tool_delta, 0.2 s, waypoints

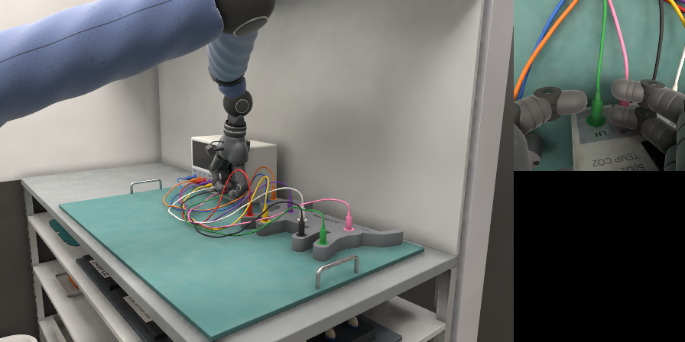R -79 290 1145, -11 97 21, -55 -23 80, 22, tips 0 -24 158, 15 21 160, -15 21 160. Base. Camera 1230, 0 19 98, 100 0 0

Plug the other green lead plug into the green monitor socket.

R517503480500500500498t500501500i500500500m500500499 B500500500
